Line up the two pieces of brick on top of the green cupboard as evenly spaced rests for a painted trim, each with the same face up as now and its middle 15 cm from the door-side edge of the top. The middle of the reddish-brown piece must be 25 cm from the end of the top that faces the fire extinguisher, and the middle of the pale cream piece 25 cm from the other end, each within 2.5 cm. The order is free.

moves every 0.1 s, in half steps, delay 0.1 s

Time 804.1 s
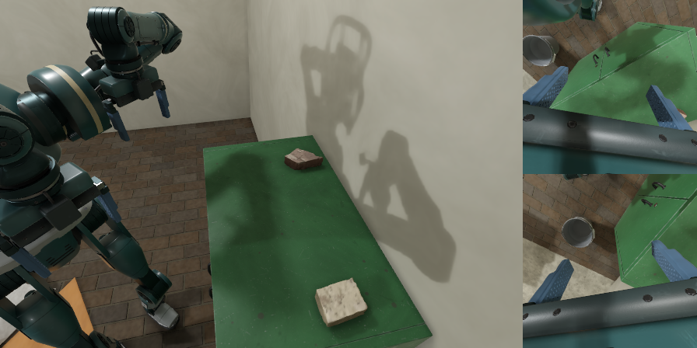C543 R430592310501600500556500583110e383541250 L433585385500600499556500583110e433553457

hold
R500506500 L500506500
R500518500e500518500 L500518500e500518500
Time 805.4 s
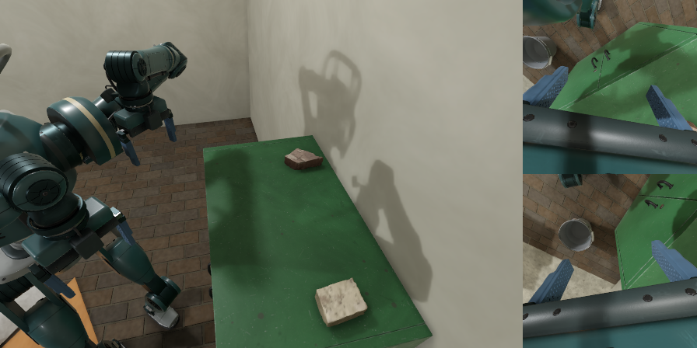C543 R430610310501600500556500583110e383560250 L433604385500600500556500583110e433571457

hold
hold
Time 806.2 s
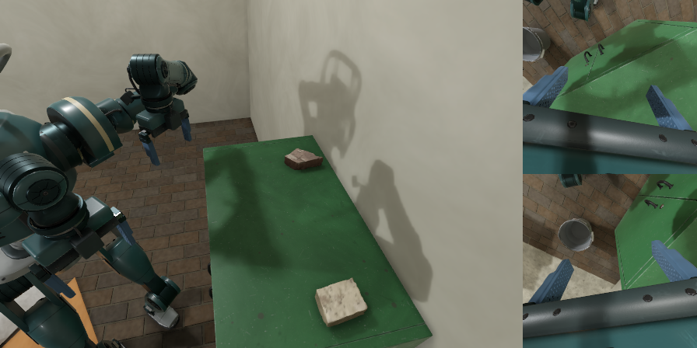C543 R430610310501600500556499583110e383560250 L444607390501600499550500587110e437585458

L517508508
L515506507500496500500
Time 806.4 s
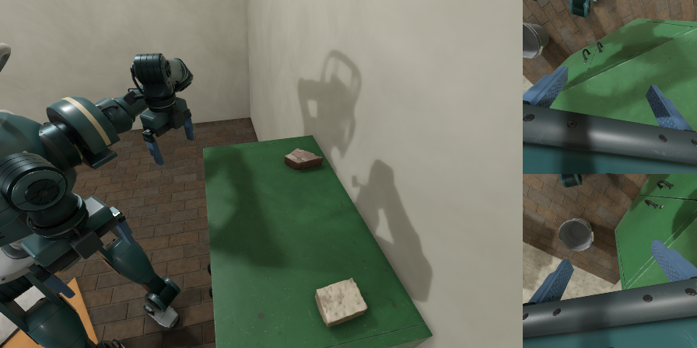C543 R430610310501600500556500583110e383560250 L446608390502600499549500587110e434583459

L515504507
L517504508500496498500
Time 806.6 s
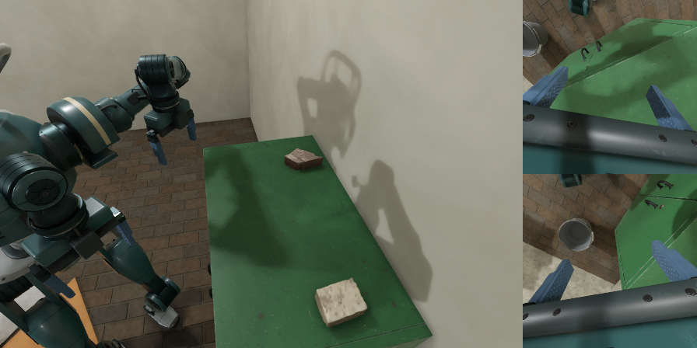C543 R430610310501600500556500583110e383560250 L447608391501600499547500588110e432582460

L517506508500496498500e478480510
L515504507498496500500e476480509
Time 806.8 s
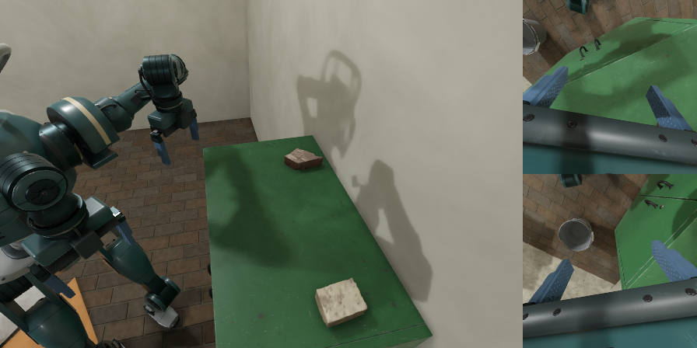C543 R430610310501600500556500583110e383560250 L449609392502600499546500589110e430580461

L515504507498496500500e480484506
L521506508500494498500e480480506
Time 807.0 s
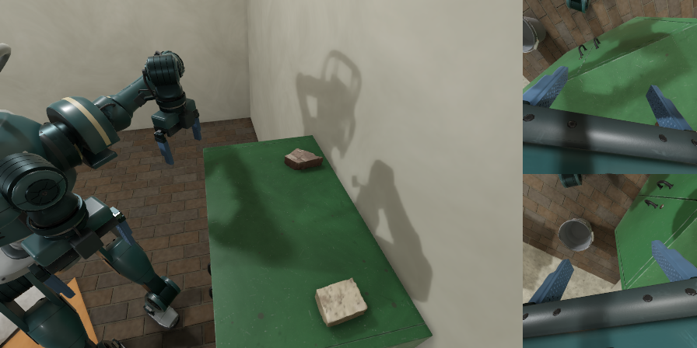C543 R430610310501600500556500583110e383560250 L451609393502600498545501590110e428578462

L548514522501486496500e472472506
L578522537499478496500
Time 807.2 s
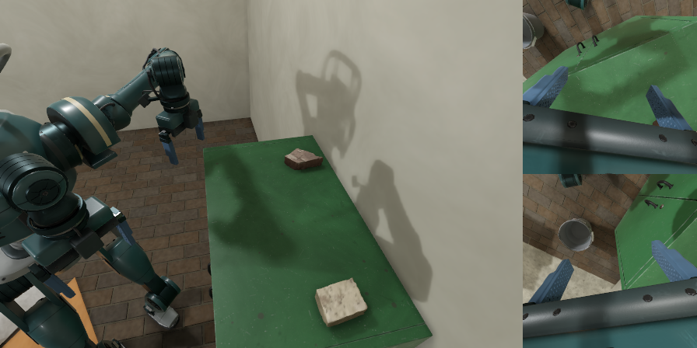C543 R430610310501600500556500583110e383560250 L456610395503600499540500592110e425575462

L591528544499474496500
L593530544499472494500
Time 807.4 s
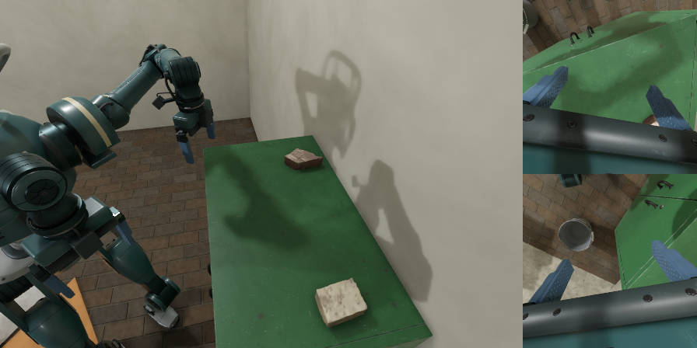C543 R430610310501600500556500583110e383560250 L466613399504600498531501595110e424574463

L593528542500470492500
L593526542500470492500
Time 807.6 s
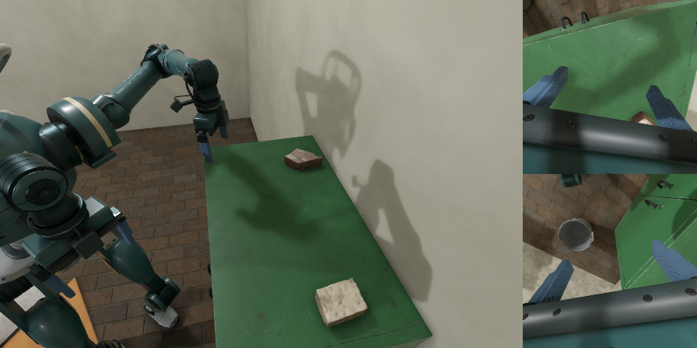C543 R430610310501600500556500583110e383560250 L476616404507600498520500598110e425574462

L595528542501470494500
L595528542501468494500
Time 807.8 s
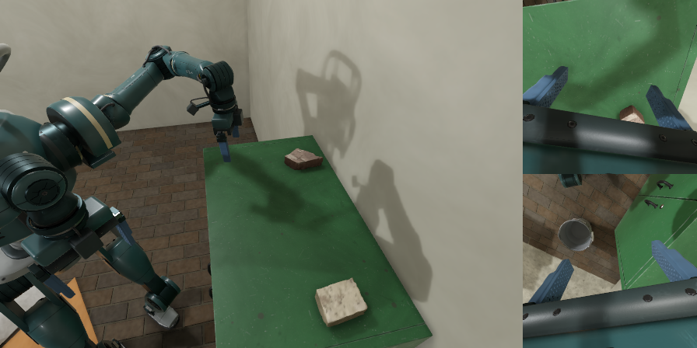C543 R430610310501600500556500583110e383560250 L486619408509600499509500600110e428576461

L593528542502470492500
L593528542502470492500
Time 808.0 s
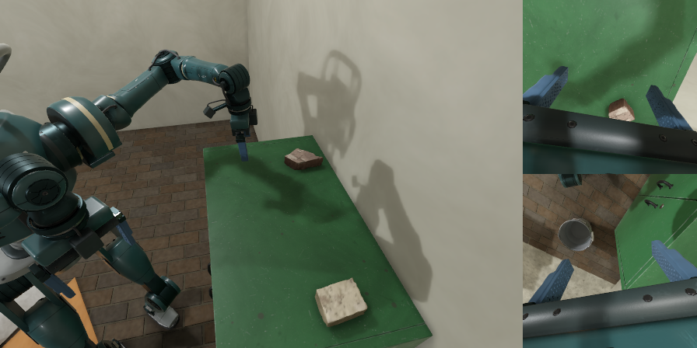C543 R430610310501600500556500583110e383560250 L497622413511599500497500600110e433580460

L596526540501472494500
L596528540501474494500
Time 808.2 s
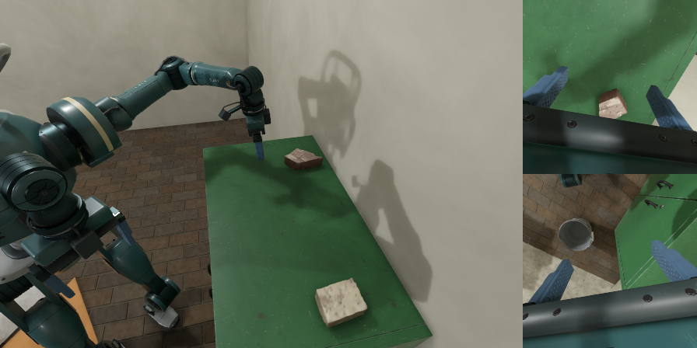C543 R430610310501600500556500583110e383560250 L507625418513599502487500599110e438586457

L594530540501476494500
L590528539501478494500e555564452
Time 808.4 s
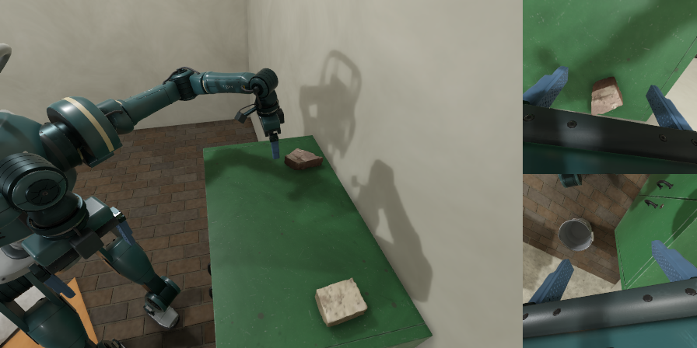C543 R430610310501600500556500583110e383560250 L517628423514599503477500597110e444595452

L581524533503482495500
L566518526503486496500
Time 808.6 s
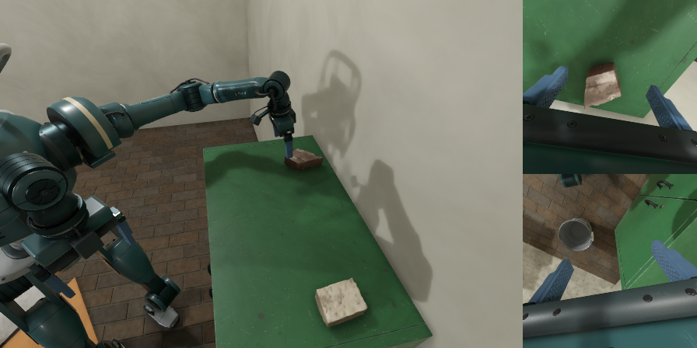C543 R430610310501600500556500583110e383560250 L526631427516599505470500596110e450600447

L538510514
L514502503500498498500
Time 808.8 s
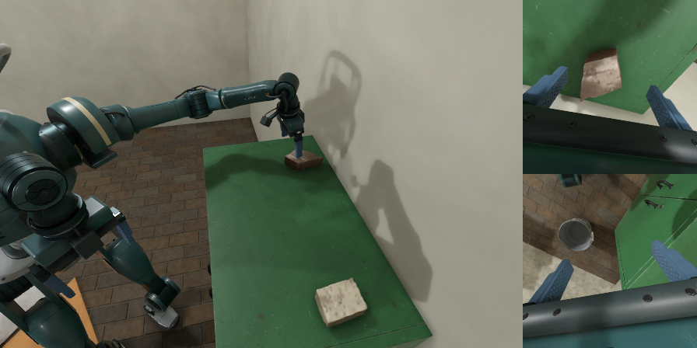C543 R430610310501600500556500583110e383560250 L531632429515599506467500595110e453602443

hold
hold
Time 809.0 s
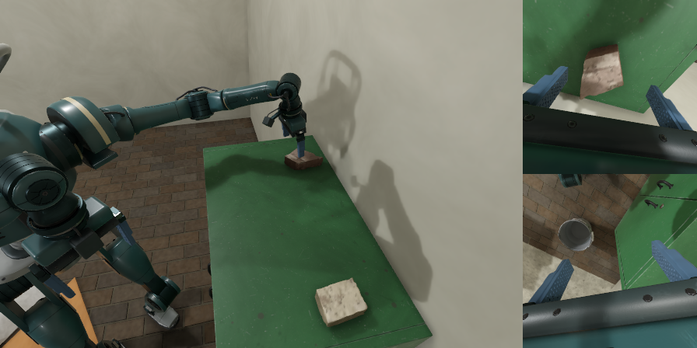C543 R430610310501600500556500583110e383560250 L531632429516599506467500594110e453602443

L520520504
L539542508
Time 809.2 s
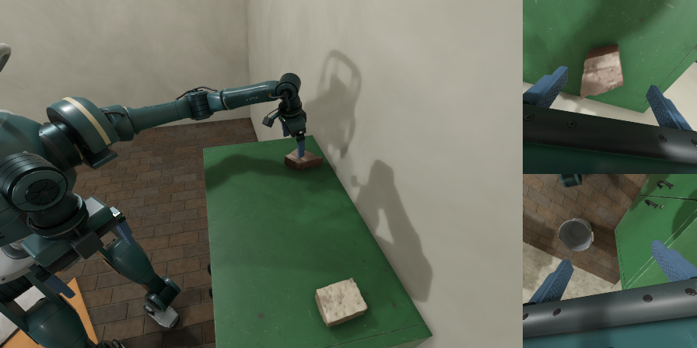C543 R430610310501600500556500583110e383560250 L533634429516598506467500594110e454602442

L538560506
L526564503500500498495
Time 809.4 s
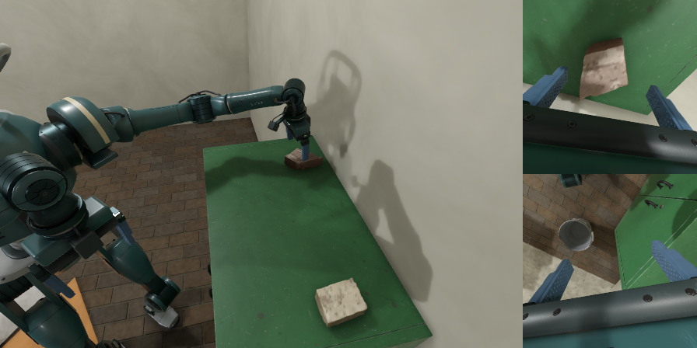C543 R430610310501600500556500583110e383560250 L537640430516599505467500594110e456604438

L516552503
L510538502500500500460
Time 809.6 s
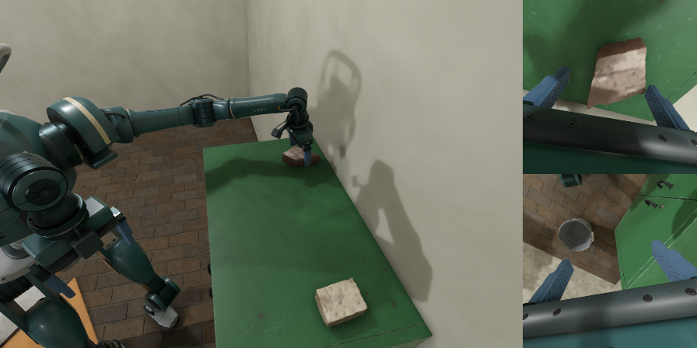C543 R429610310501600500556499583110e383560250 L539644430517598507467499594105e457606437

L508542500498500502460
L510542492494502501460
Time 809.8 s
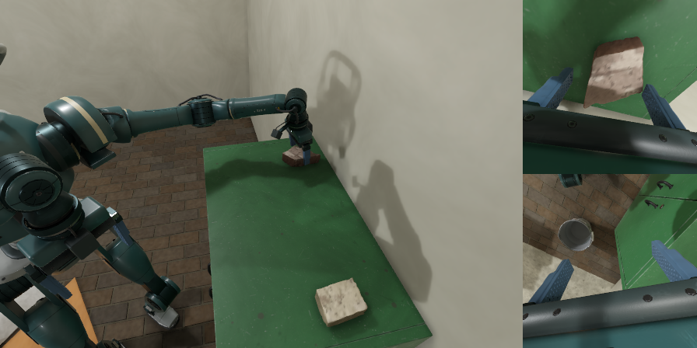C543 R429610310502600500556499583110e383560250 L538644432517598510465496594089e457605437

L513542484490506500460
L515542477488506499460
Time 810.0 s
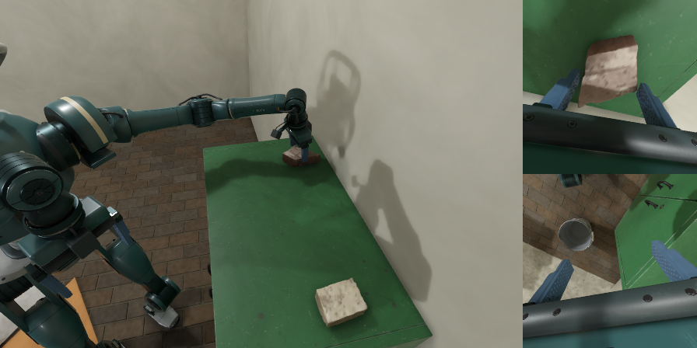C543 R429610310502600500556499583110e383560250 L538644434516598512464495593077e457605437

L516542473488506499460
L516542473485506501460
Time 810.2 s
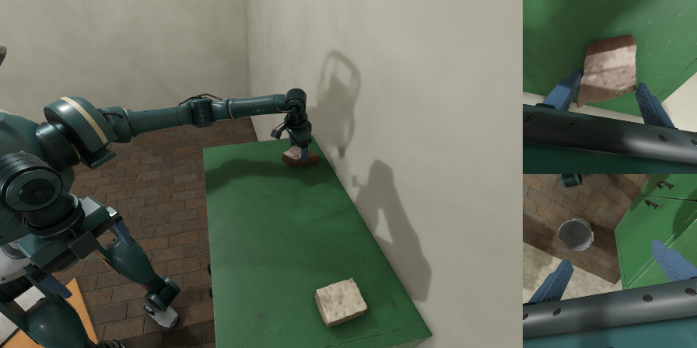C543 R429610310502600500556499583110e383560250 L538644434517598513464494593076e457605437

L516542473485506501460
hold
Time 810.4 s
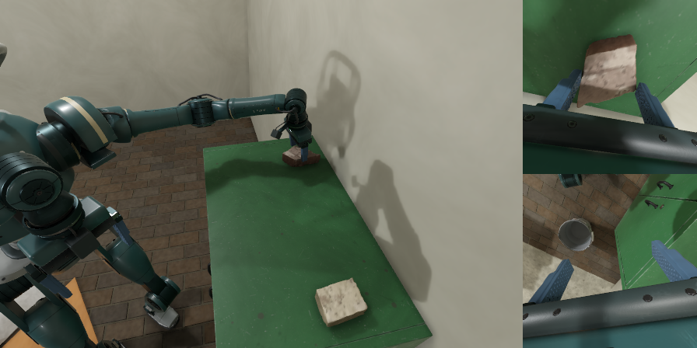C543 R429610310502600500556499583110e383560250 L538644434516598512464494593076e457605437

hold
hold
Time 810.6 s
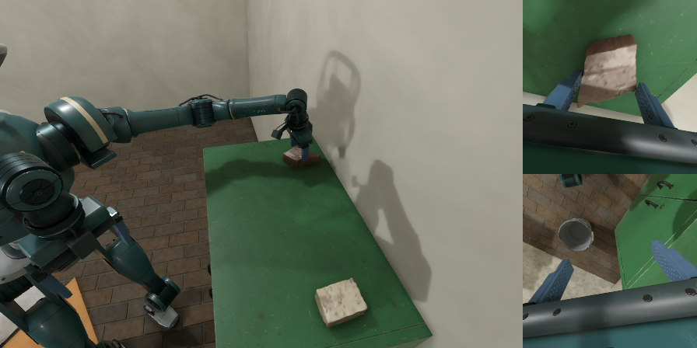C543 R429610310501600500556499583110e383560250 L538644433516598512465494593076e457606437

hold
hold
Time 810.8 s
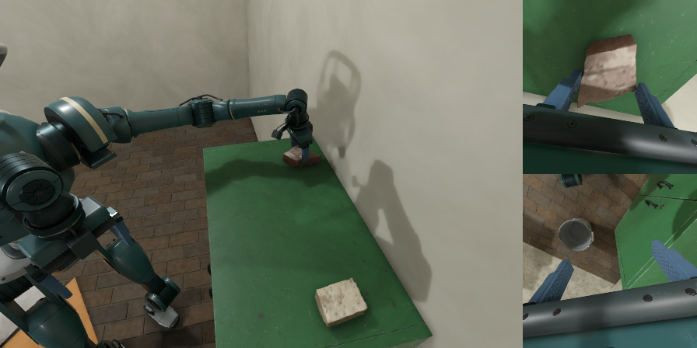C543 R429610310502600500556499583110e383560250 L538644433516598512465494593076e457606437

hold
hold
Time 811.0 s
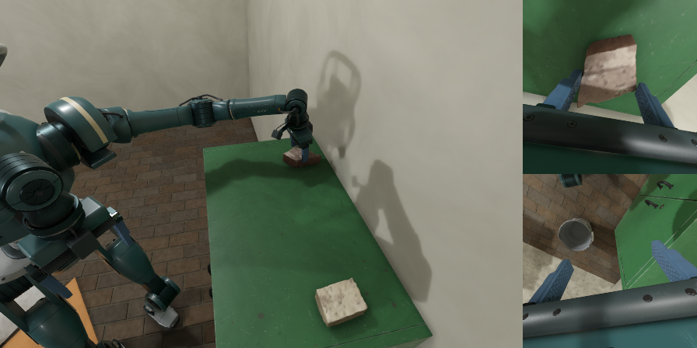C543 R429610310501600500556499583110e383560250 L538644433516598512465494593076e457606437

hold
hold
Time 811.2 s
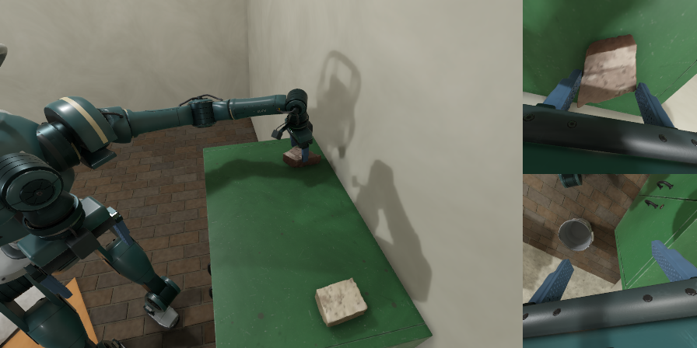C543 R429610310501600500556499583110e383560250 L538644433516598512465494593076e457606437

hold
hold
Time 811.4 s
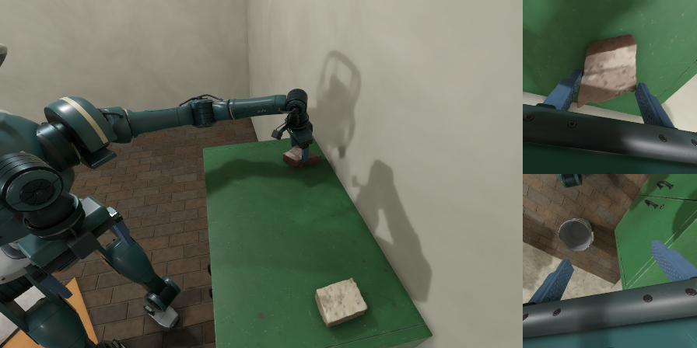C543 R429610310501600500556499583110e383560250 L538644433516598512465494593076e457606437

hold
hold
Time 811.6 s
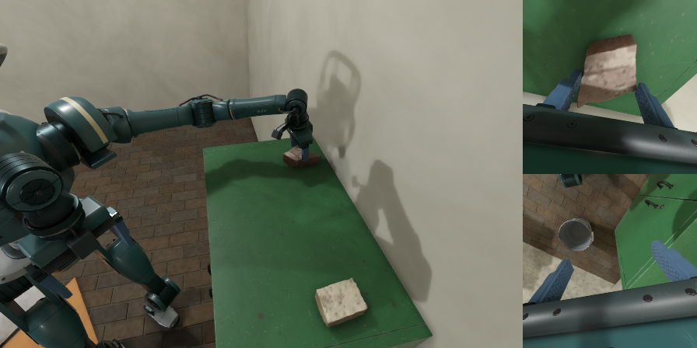C543 R429610310501600500556499583110e383560250 L538644433516598512465494593076e457606437

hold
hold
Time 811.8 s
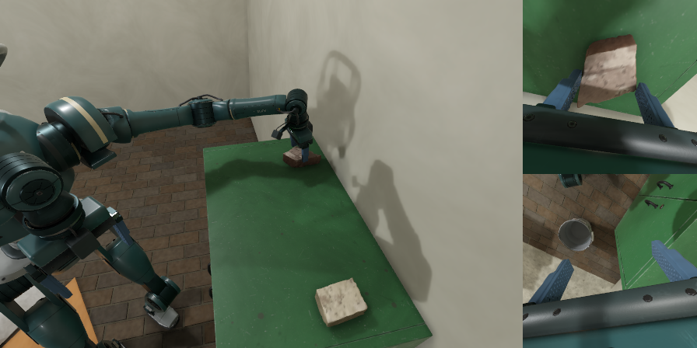C543 R429610310501600500556499583110e383560250 L538644433516598512465494593076e457606437

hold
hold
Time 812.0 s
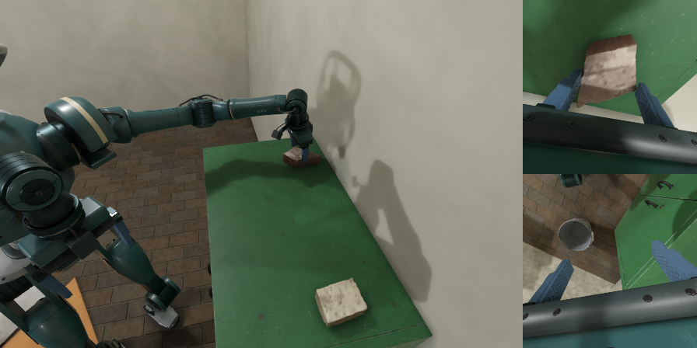C543 R429610310501600500556499583110e383560250 L538644433516598512465494593076e457606437

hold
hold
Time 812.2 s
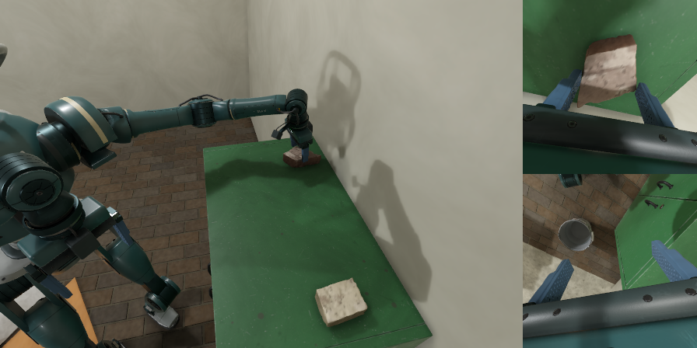C543 R429610310501600500556499583110e383560250 L538644433516598512465494593076e457606437

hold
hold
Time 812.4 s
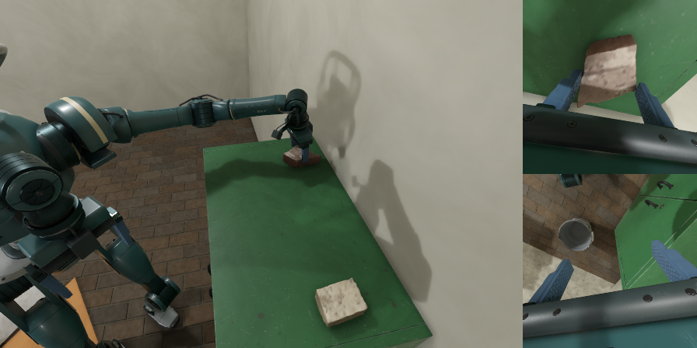C543 R429610310501600500556499583110e383560250 L538644433516598512465494593076e457606437

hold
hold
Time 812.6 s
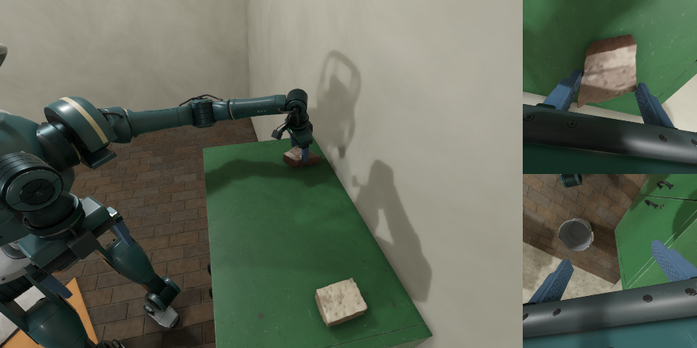C543 R429610310501600500556499583110e383560250 L538644433516598512465494593076e457606437

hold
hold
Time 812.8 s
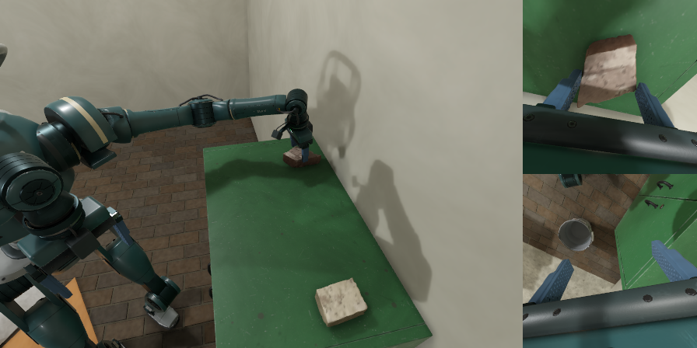C543 R429610310501600500556499583110e383560250 L538644433516598512465494593076e457606437

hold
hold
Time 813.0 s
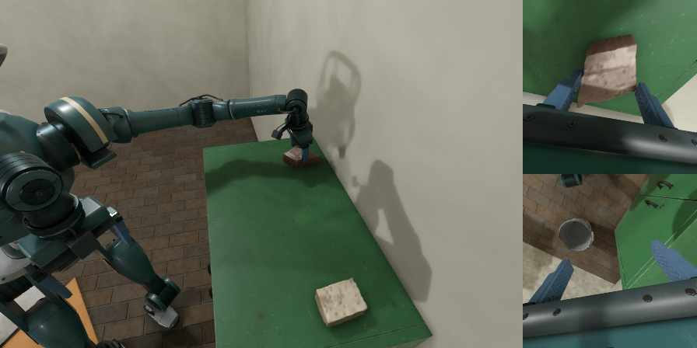C543 R429610310501600500556499583110e383560250 L538644433516598512465494594076e457606437

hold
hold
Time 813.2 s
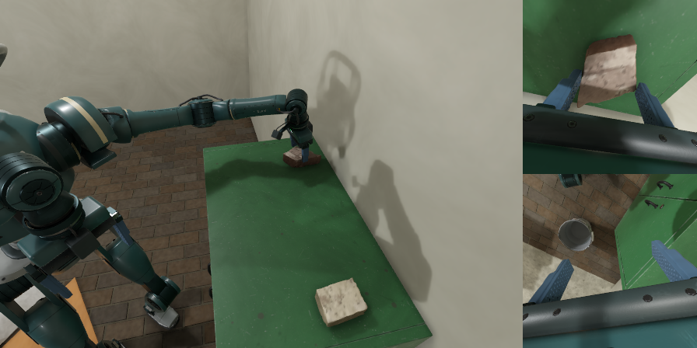C543 R429610310501600500556499583110e383560250 L538644433516598512465494594076e457606437

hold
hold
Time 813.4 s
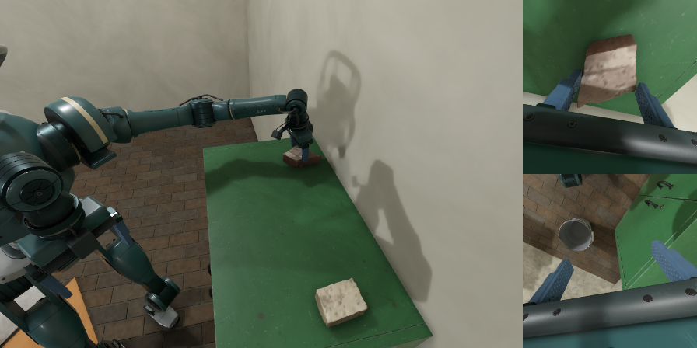C543 R429610310501600500556499583110e383560250 L538644433516598512465494594076e457606437

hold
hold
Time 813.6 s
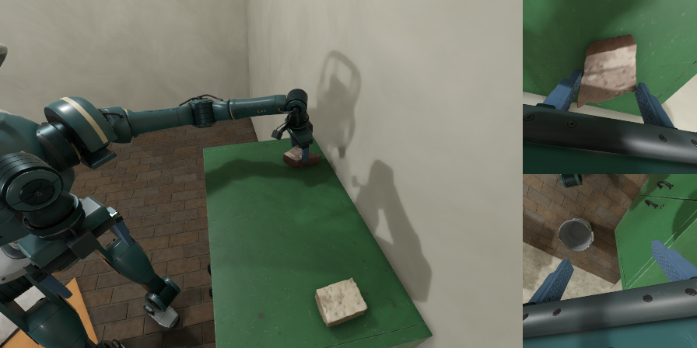C543 R429610310501600500556499583110e383560250 L538644433516598512465494594076e457606437

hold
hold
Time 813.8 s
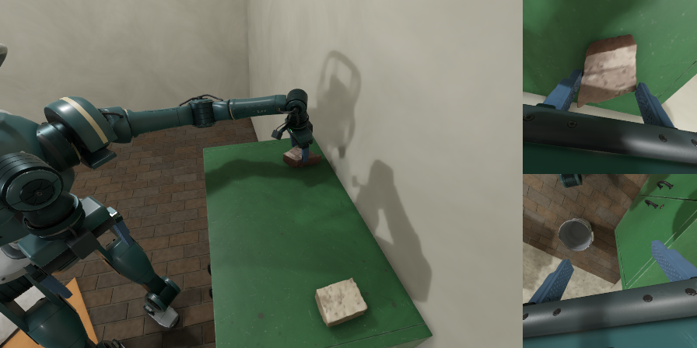C543 R429610310501600500556499583110e383560250 L538644433516598512465494594076e457606437

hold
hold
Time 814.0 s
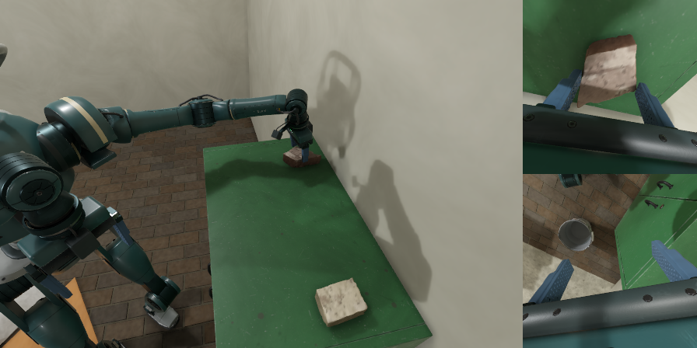C543 R429610310501600500556499583110e383560250 L538644433516598512465494594076e457606437

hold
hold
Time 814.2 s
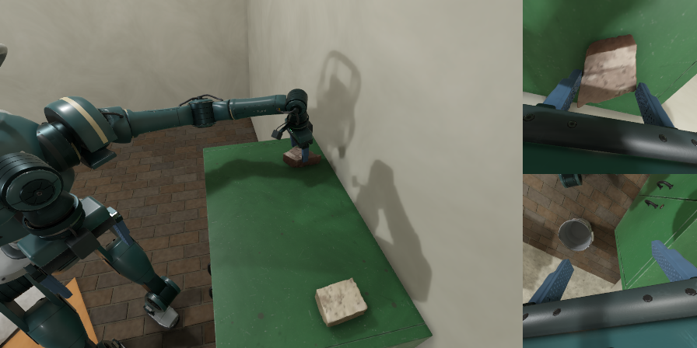C543 R429610310501600500556499583110e383560250 L538644433516598512465494594076e457606437

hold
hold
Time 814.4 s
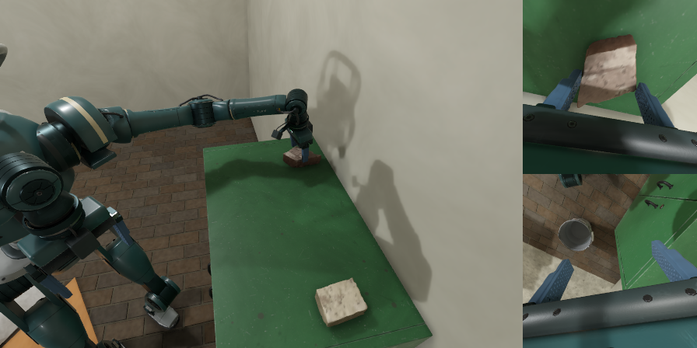C543 R429610310501600500556499583110e383560250 L538644433516598512465494594076e457606436

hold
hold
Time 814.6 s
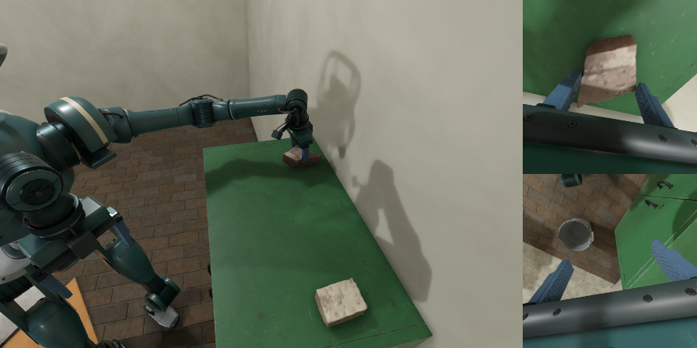C543 R429610310501600500556499583110e383560250 L538644433516598512465494594076e457606436

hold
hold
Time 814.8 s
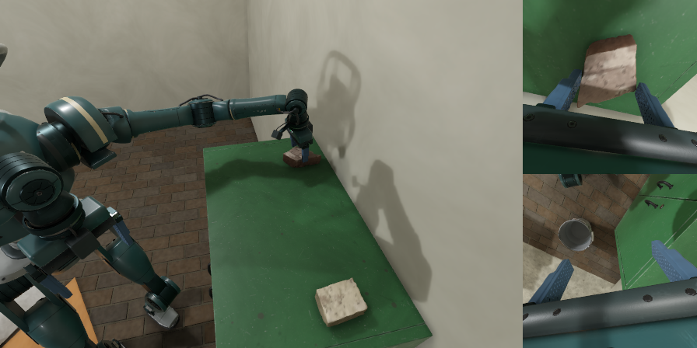C543 R429610310501600500556499583110e383560250 L538644433516598512465494594076e457606436

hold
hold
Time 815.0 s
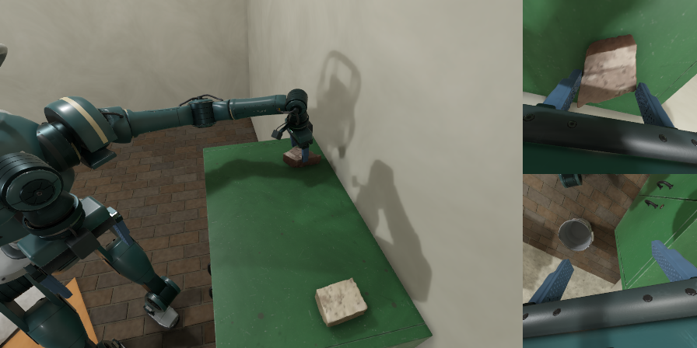C543 R429610310501600500556499583110e383560250 L538644433516598512465494594076e457606436

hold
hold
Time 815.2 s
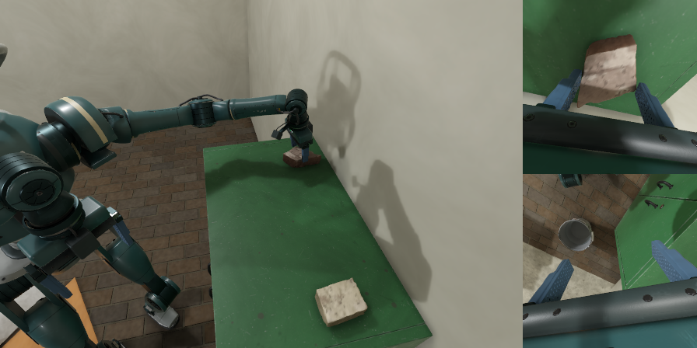C543 R429610310501600500556499583110e383560250 L538644433516598512465494594076e457606436

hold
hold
